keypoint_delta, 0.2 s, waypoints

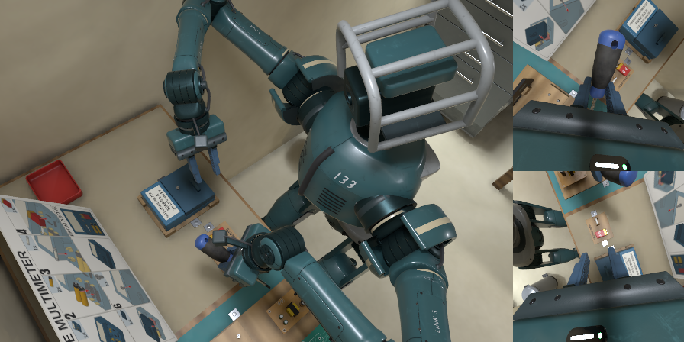R -39 732 437, 21 92 -34, -86 1 -52, 35. L 18 792 262, -41 89 19, 40 -1 92, 27. Base. Camera 970, 8 85 52, 100 -10 0

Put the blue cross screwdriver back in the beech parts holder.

R491549513474514539487514538 L484529501511515435547514480 B500500500
